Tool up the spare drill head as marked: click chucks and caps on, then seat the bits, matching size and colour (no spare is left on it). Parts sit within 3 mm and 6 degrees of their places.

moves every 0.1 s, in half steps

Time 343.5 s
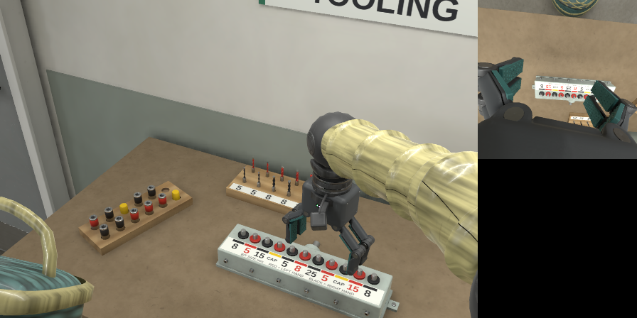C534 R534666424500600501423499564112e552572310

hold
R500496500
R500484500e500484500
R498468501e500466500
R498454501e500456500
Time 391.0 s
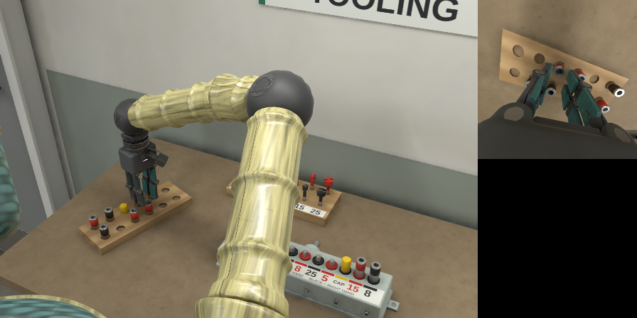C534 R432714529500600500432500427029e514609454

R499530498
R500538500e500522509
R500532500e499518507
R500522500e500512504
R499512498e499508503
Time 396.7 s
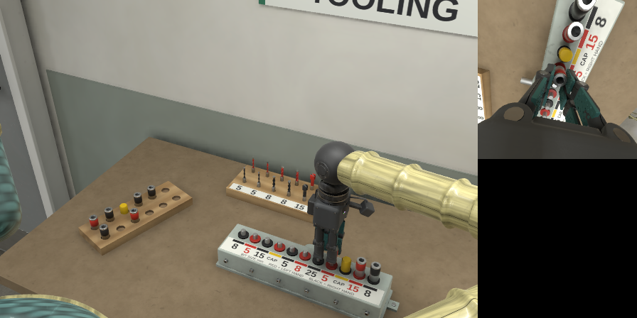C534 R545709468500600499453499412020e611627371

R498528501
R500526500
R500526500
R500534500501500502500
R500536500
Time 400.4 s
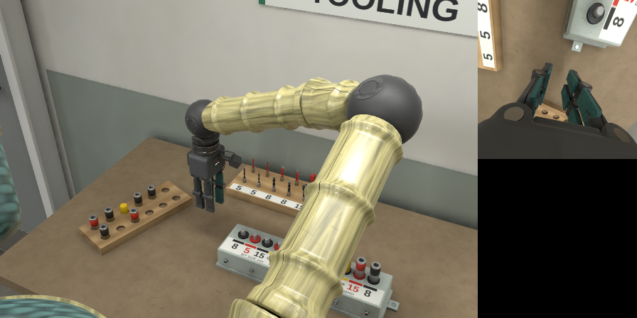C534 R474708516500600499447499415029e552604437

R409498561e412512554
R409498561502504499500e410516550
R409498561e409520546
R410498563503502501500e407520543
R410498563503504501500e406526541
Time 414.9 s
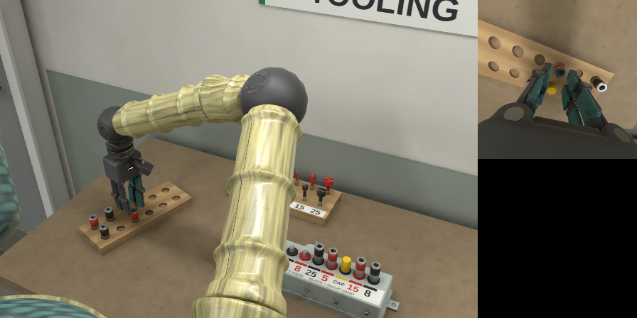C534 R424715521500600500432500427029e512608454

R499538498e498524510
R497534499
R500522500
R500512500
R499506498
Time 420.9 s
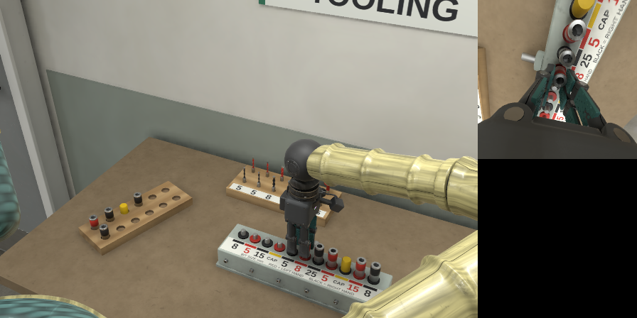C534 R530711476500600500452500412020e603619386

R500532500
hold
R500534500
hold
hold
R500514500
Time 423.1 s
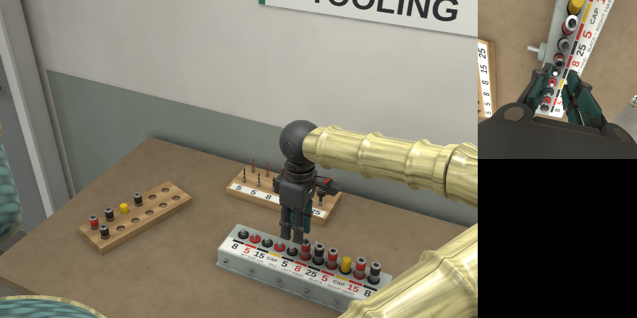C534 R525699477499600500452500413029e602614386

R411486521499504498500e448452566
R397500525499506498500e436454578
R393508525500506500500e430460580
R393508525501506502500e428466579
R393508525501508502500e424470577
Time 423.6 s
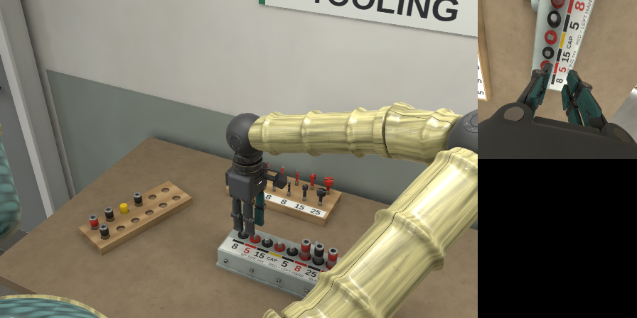C534 R498700484500600500447500415029e584602406

R393510525501508502500e421474574
R394510527501506502500e420480572
R394508527501506502500e417484569
R391508526502506499500e413486566
R391508526502506499500e412490562
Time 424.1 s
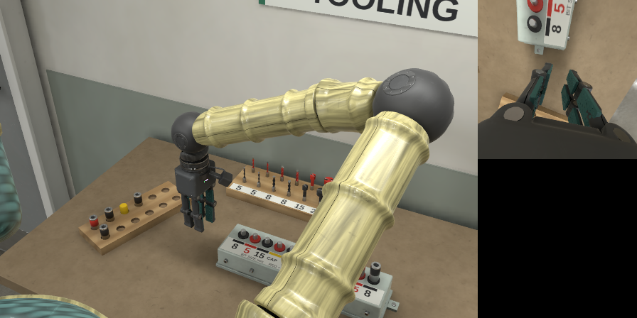C534 R469702491501600500442500419029e562597426

R394508527501506502500e412494558
R394510527501508502500e412498554
R394508527501508502500e409500551
R394508527501506502500e408504549
R392508527503506501500e408506544
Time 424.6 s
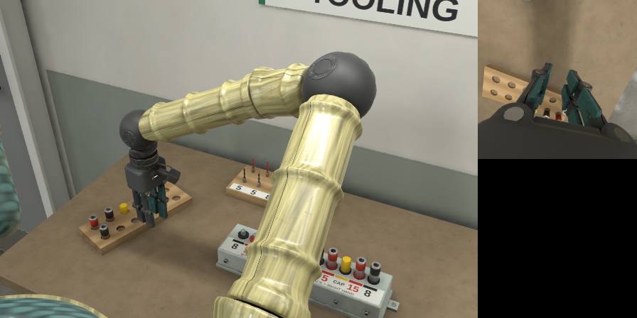C534 R440704498500600499437500423029e536596441

R394510527503506501500e406510541
R394508527501506502500e405512537
R396508526500506500500e405514533
R404514524502506499500e414520529
R417522521503506501500
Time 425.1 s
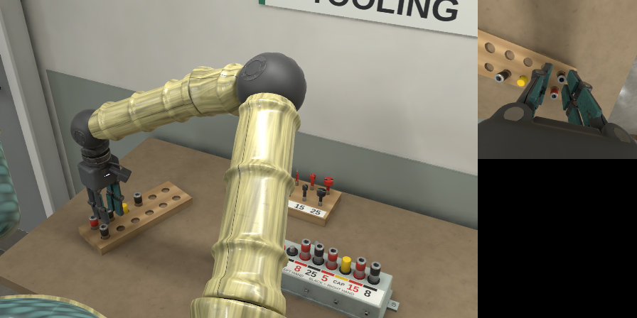C534 R412708504501600500433500426029e511600451

R447528514
R476528506
R494522502
R500512500
hold
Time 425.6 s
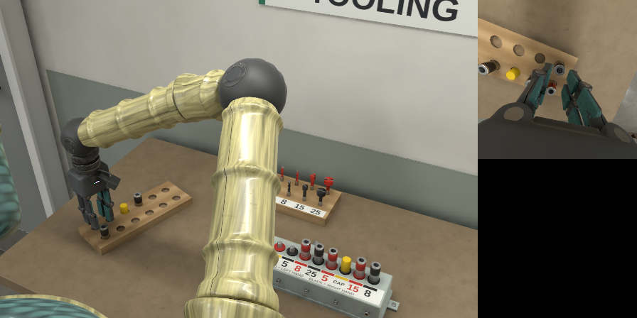C534 R407713506500600500432500427029e503604453

hold
hold
hold
R500500500
hold
R502502499
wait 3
R500506500
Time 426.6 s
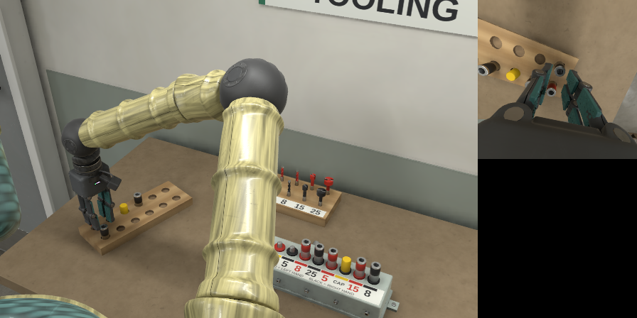C534 R408713506500600500432500427029e503604453

R499516498
R499530498
R500538500e498524510
R500534500
R502524499
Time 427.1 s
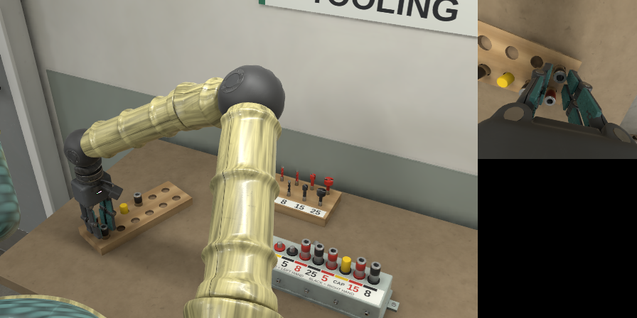C534 R408721506500600500432500427029e502608455

R501512497
R499508498
hold
hold
R500498500500500500471
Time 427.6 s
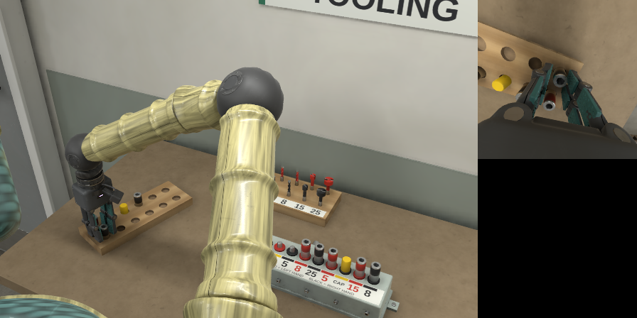C534 R408723506500600500432500427029e502609455

hold
R500500500
hold
hold
hold
R500488500
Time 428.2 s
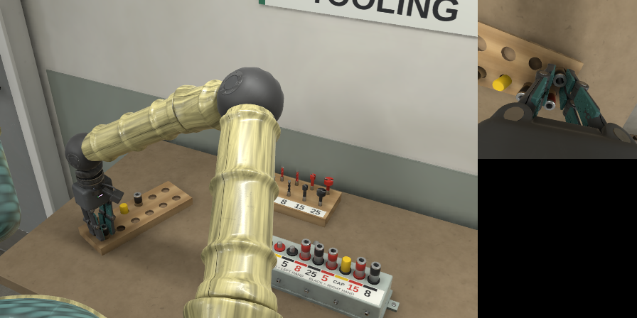C534 R408723506500600500432500427020e502608455

R502472499
R506446498e517474488
R517428495e528466484
R548434490500498500500e553464477
R580454483498494501500e577468471
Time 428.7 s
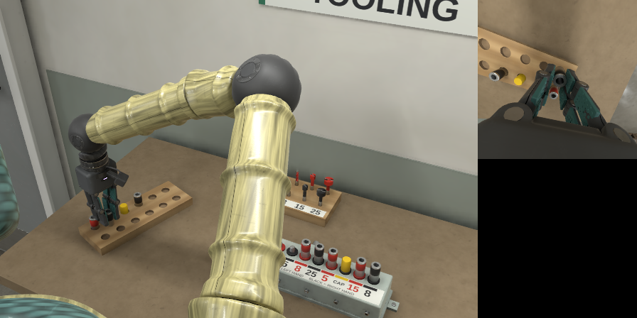C534 R415709504500600501433500426020e509601452

R600474478498494501500e593476468
R607482475499494498500e599484466
R611486474499492498500
R611486474497492499500
R611486474497492499500e597494453
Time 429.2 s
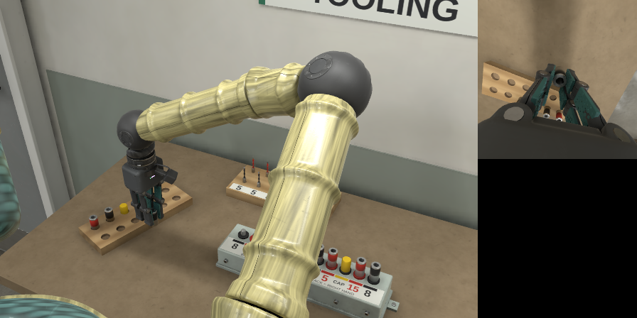C534 R441704498499600500437500422020e535596441

R609486474499492498500e598500451
R611488475499492498500e597502447
R611486475499494498500e594502441
R611488474499494498500e594510440
R609488474500492500500
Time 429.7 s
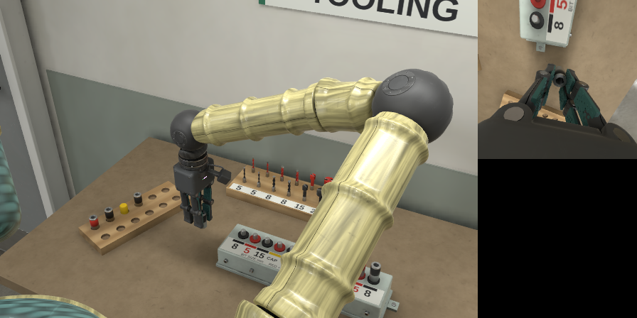C534 R474701491500600501443500418020e561597426

R610488476498492501500
R611486475497492499500e584518428
R609486474499492498500e582524427
R610486476499494498500e578528424
R610486476499494498500e575530422
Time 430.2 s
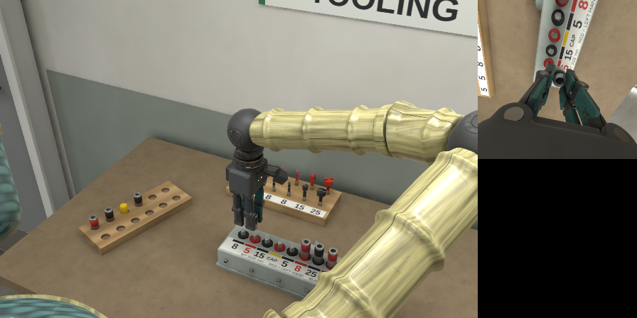C534 R504697484499600500449500414020e585603406

R607488475499492498500e569532422
R592496480499494498500e558534433
R573508483499496498500
R544520492
R516524497499498498500
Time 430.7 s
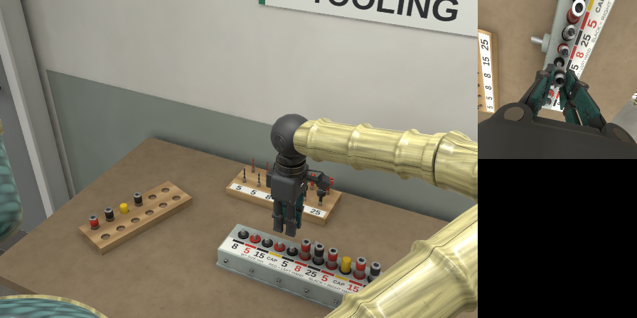C534 R523699480499600500452500412020e598611391

R502518499
hold
R499500498
R500500500
hold
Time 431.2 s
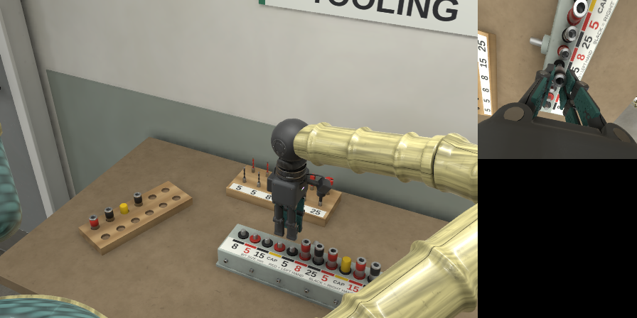C534 R523701480500600500453500412020e598612391

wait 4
R497498499
hold
R497498499
hold
hold
R499508498
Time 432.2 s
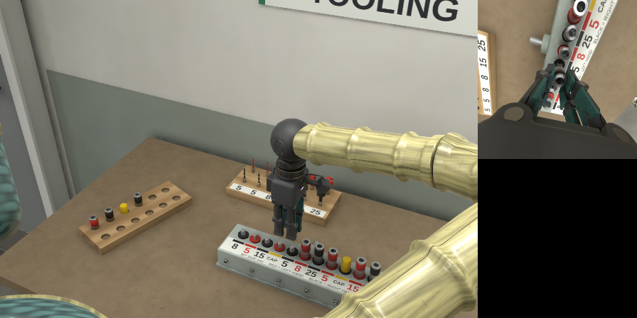C534 R523701480500600500453500412020e598612391

R499518498
R499526498
R499530498
R499530498e500514509
R497528499e501514508
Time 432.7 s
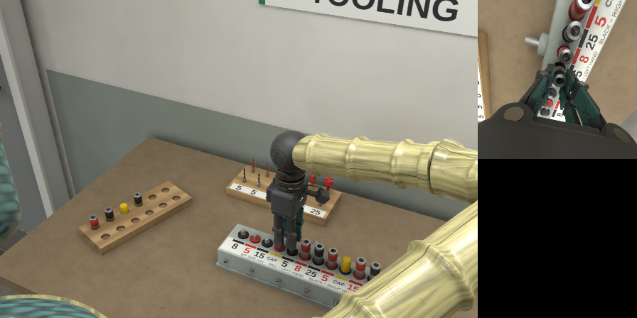C534 R523708480500600500453500412020e598614393

R500526500
R499528498
R499526498
R497532499
hold
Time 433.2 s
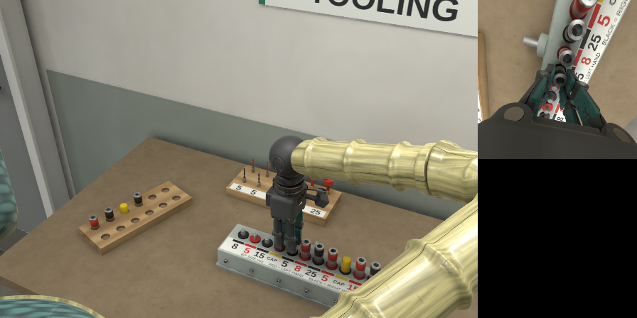C534 R523711479501600500453501412020e598614394

hold
hold
R497514499
R498498501
R497496499
R497494499
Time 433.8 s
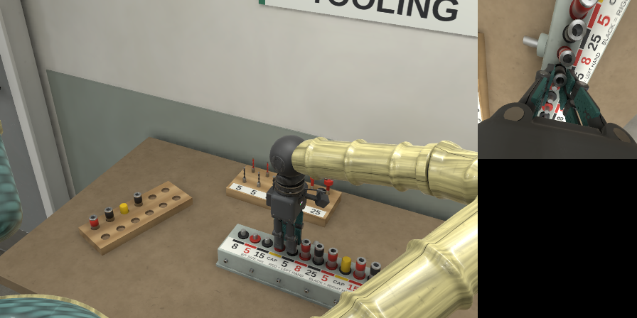C534 R523711479500600500453500412020e598614394

hold
hold
hold
R498496501500500500510
R498496501500500500509
hold
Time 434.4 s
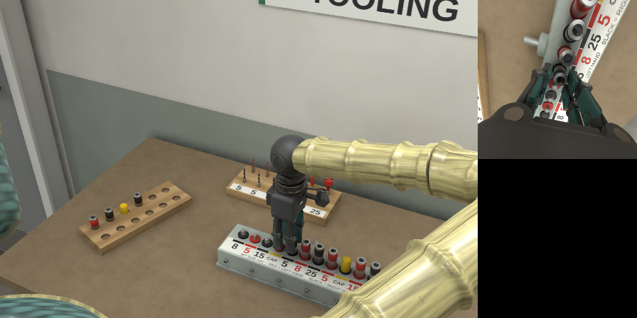C534 R523710480500600500453500412029e598614393

hold
R496496500
R490488502
R474486509e485492520
R452492521500502500500e471484539
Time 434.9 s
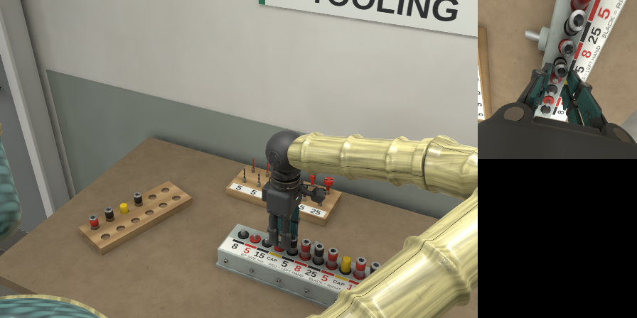C534 R521708481500600500453500412029e597613395

R433498531e452474560
R415498541500502500500e438470573
R405498543500504500500e428472579
R401498543e424476577
R405498543500504500500e425480572
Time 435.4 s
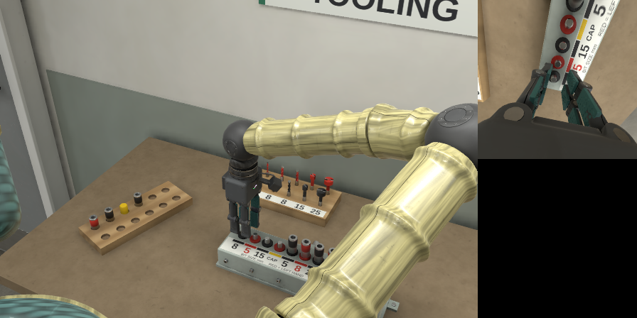C534 R496708492500600499450500413029e580605414

R405500543e421482569
R404500544503504501500e420490567
R404498544e419494564
R404498544501504502500e419494559
R404498546e417498556
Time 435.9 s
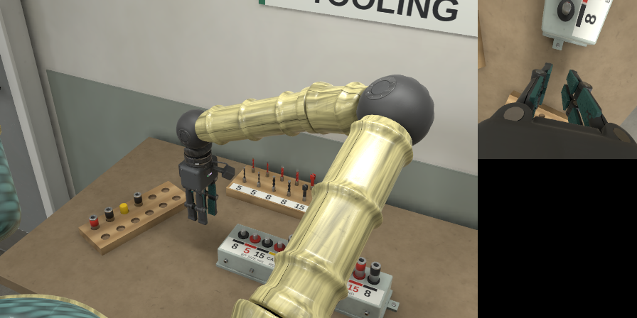C534 R470708504500600499447499415029e557602432

R404500544502502499500e416500552
R404498544502504499500e414502548
R404498544e415508546
R406498545e416512543
R406500545501502502500e413514540
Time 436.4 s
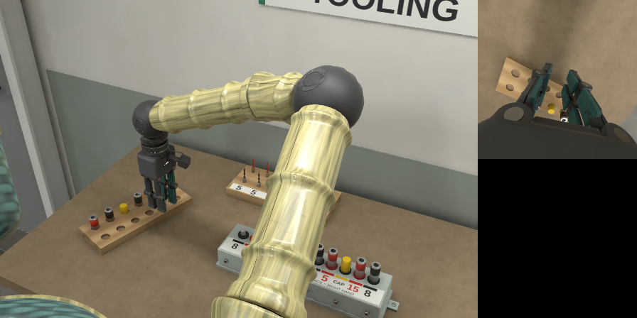C534 R444708516500600499445499416029e534604446

R404498546503504501500e411514536
R404500544502504499500e410520535
R404498544502504499500e409522531
R415506539
R431514532501502502500
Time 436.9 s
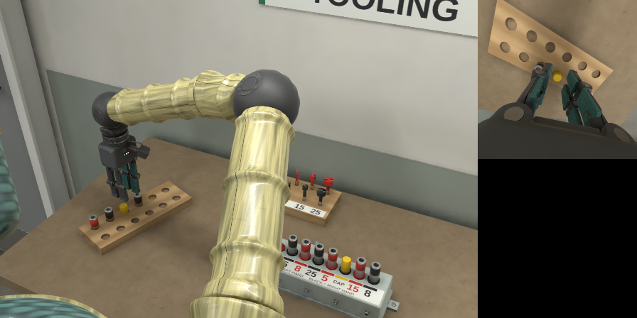C534 R419708527500600499443500418029e509610455

R457522521
R481524511
R495520504
R500510500
R502504499
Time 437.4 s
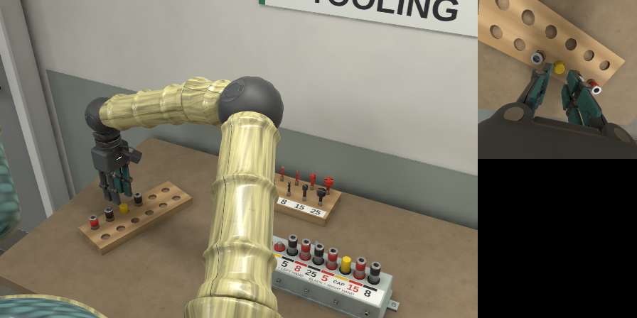C534 R415713530500600500443499418029e502614457

hold
hold
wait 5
R497508499
R496518500
R497532499e496518506
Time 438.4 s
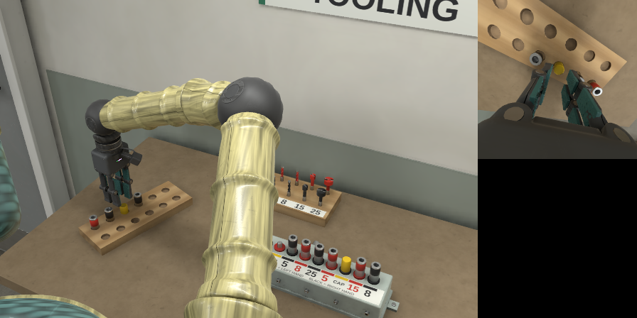C534 R415714530500600500443499418029e501614458

R500542500e497524508
R500538500e499524507
R500524500
R499512498
R499508498
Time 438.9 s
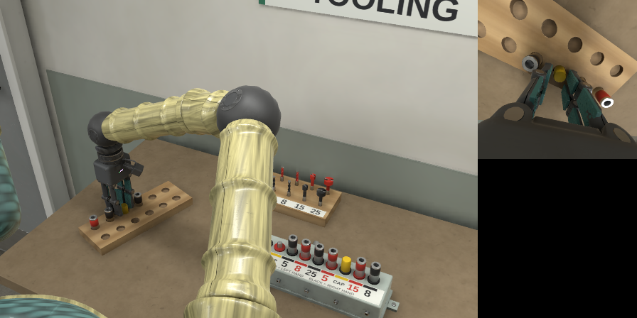C534 R415723530500600500443499418029e501619459

hold
hold
R500500500500500500471
hold
hold
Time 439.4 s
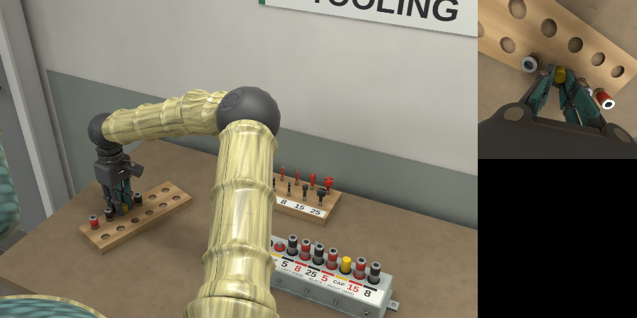C534 R415724530500600500443500418019e501619459

hold
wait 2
R499488498
R499474498
R504448498
R513432494e520464487
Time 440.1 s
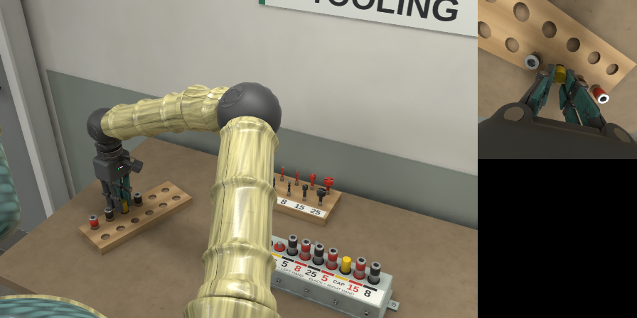C534 R415718529499600500443500418019e502616458

R538436481e548460481
R565454469500498500500e572460475
R587470460e588464471
R596480456498496501500e594470466
R598486455497496499500e595476463
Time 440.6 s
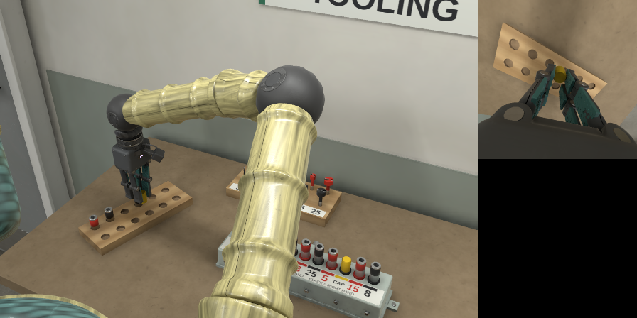C534 R433707521499600501444500417019e521606451

R598488455499496498500e594478459
R599488452499496498500e594480455
R599488452e593486453
R600486454497496499500e591488449
R598486455e590492446
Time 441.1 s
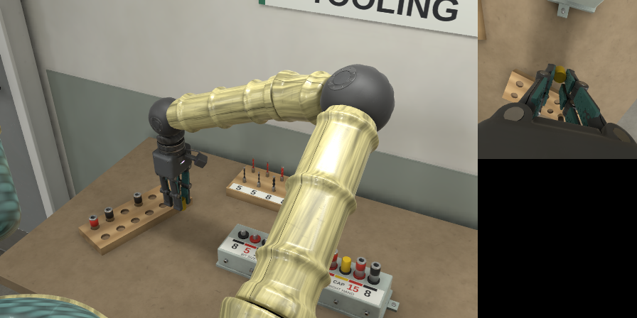C534 R459703509499600501447500415019e546601438

R600486454497496499500e590496441
R598486455e587498438
R598488455500496500500e585502435
R598488455e585506430
R598486455499496498500e583510429
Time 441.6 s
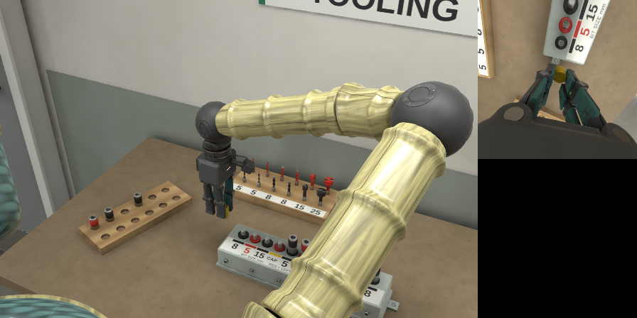C534 R486700497499600501449500414019e571601421

R598486455e579514426
R596486456497496499500e576520423
R594490455e573524422
R580498463499498498500e561526434
R562510473499498498500
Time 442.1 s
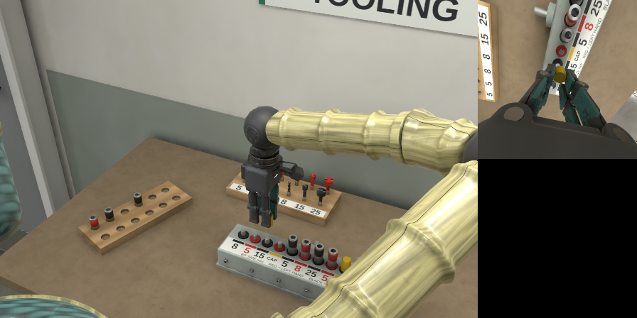C534 R511697485499600501452500412019e591607401

R535520485
R515524494
R504518498
hold
R497502499
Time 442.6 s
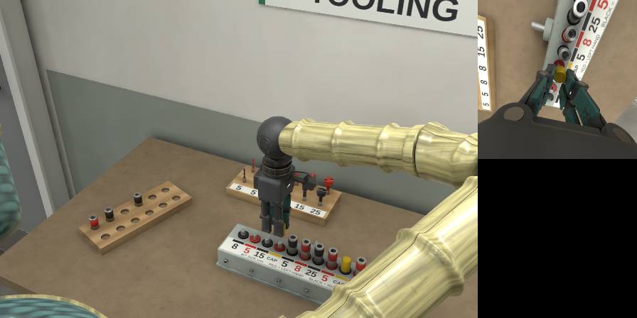C534 R516702483500600500452500412019e594610398

hold
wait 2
R500498500
R500500500
R498506501
R498516501
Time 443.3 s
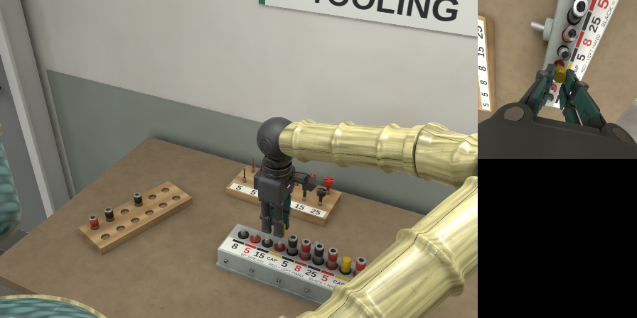C534 R516702483500600500452500412019e594610398

R498524501
R499530498
R499528498
R499524498
R498522501e502512506
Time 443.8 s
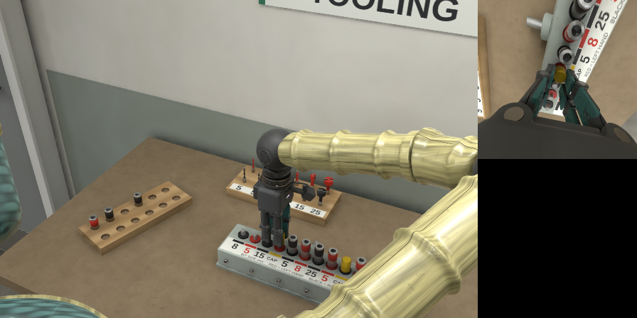C534 R516709483500600500452500412019e593611400

R498524501
R500520500
R500522500
R500530500
R500538500
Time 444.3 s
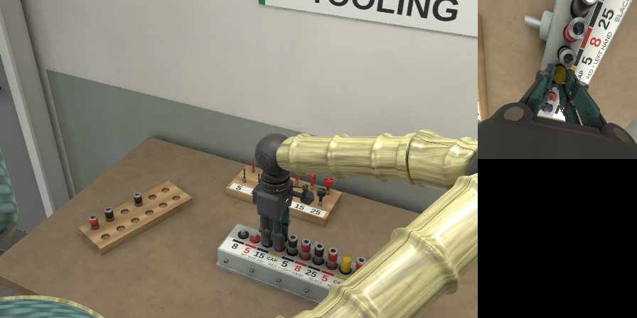C534 R516712483501600500453500412020e592612402

R500542500
R502538499
R502534499
hold
hold
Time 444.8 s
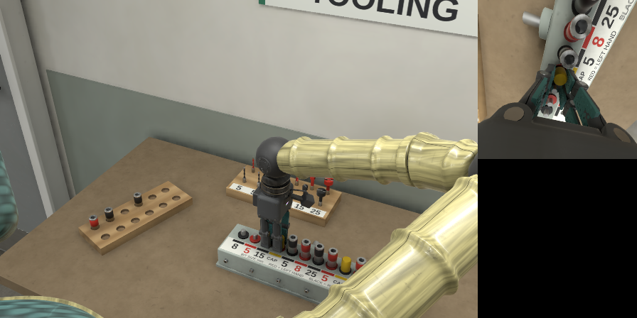C534 R516714483500600500453500412019e593613402

R502516499
R502500499e505504496
R502496499
hold
R500494500
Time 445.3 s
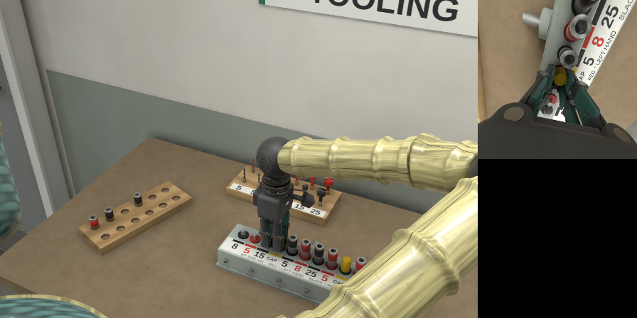C534 R516714483500600500453500412019e593613401

hold
hold
R500494500500500500510
hold
hold
hold
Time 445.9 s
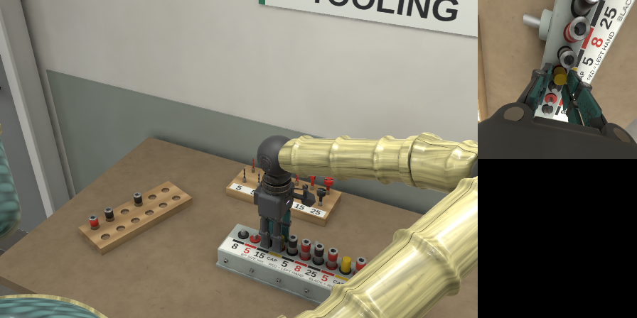C534 R516713483499600500452500412029e593613401

R498496501
R497484499
R483474507
R463470520
R441478534e454474549
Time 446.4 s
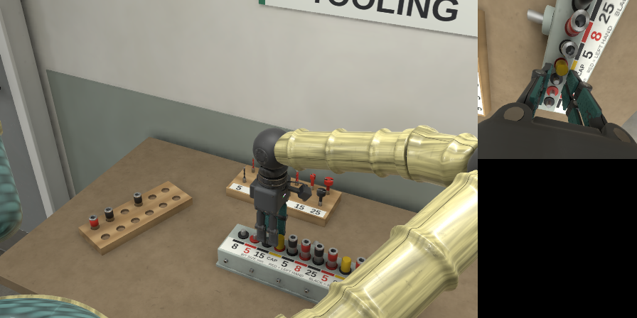C534 R513708485499600500452500412029e590610403

R421490545e437476567
R409498551e427480578
R405500552e421482578
R405500552e419488575
R406500554502500499500e418492568
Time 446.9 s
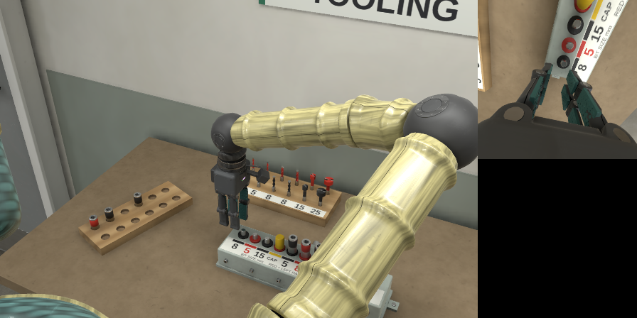C534 R492707497500600499452499412029e571604423

R406500554e418498566
R406500554
R406500554
R406498554e415506555
R408500553e418512551
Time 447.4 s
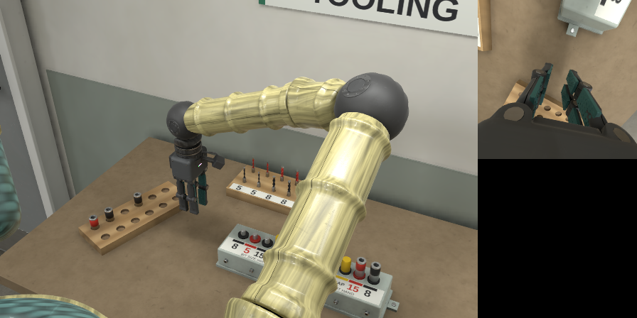C534 R464707513500600499453500412029e547604439

R407500556e414514548
R407500556e411516545
R408500553e411518541
R408498553e409520537
R408500553e406524534
